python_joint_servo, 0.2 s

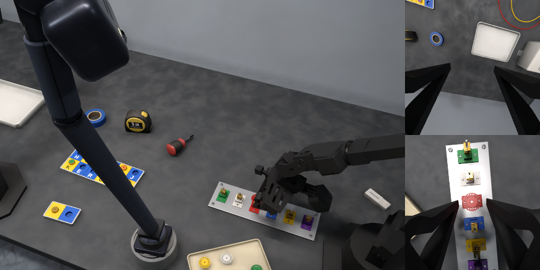R joints 66 -16 149 9 25 160, 161 -214 843, 10 38 -92, 98 -20 2, 42. L joints 0 -2 78 0 105 0, 398 470 1094, -3 0 -100, 0 100 0, 66. Camera -452 -210 1686, 68 15 -72, 21 -98 0
right.servo_j([1.147, -0.280, 2.592, 0.158, 0.431, 2.786])
right.gripper.move(0.042)
left.servo_j([0.002, -0.027, 1.369, -0.001, 1.830, 0.003])
left.gripper.move(0.066)

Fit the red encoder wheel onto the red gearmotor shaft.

right.servo_j([1.147, -0.283, 2.592, 0.153, 0.448, 2.792])
right.gripper.move(0.041)
